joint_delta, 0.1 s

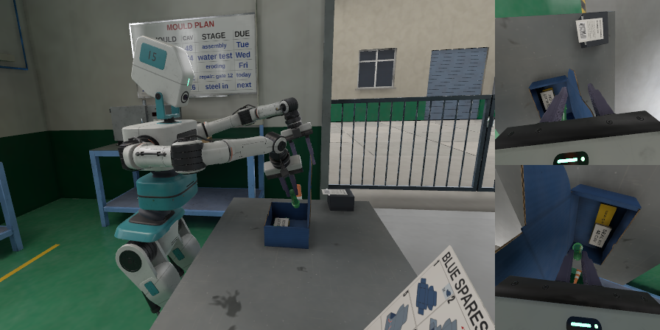R joints 97 35 -95 85 -72 58 -48, 572 -47 181, 20 52 -83, -97 -1 -24, 20. L joints 107 21 -92 67 -87 85 -44, 627 118 254, 29 -7 -95, 96 0 29, 52. Torso joints 320. Base. Camera 610 -1092 544, -19 95 -23, 98 19 -4

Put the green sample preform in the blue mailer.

R457482480494479427488495 L500500500500500500500500 T499 B500500500
